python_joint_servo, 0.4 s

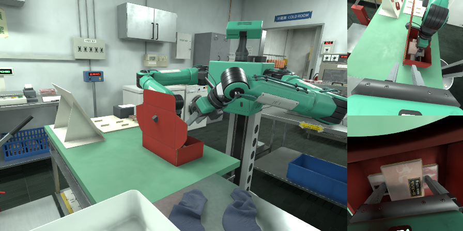R joints 87 26 -99 98 -95 80 -99, 571 -62 33, 0 0 -100, -14 -99 0, 110. L joints 82 38 -71 78 118 -79 -59, 678 130 219, -9 -69 -72, -99 13 0, 35. Torso joints 621. Base. Camera 1260 537 427, -73 -63 -26, -66 75 4
right.servo_j([1.517, 0.446, -1.728, 1.706, -1.651, 1.396, -1.727])
right.gripper.move(0.110)
left.servo_j([1.435, 0.663, -1.235, 1.367, 2.064, -1.376, -1.022])
left.gripper.move(0.035)
torso.move(0.621)
base.move(0.000, 0.000, 0.000)

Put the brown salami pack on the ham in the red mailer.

right.servo_j([1.536, 0.453, -1.716, 1.717, -1.633, 1.414, -1.727])
left.servo_j([1.435, 0.664, -1.235, 1.368, 2.064, -1.375, -1.022])
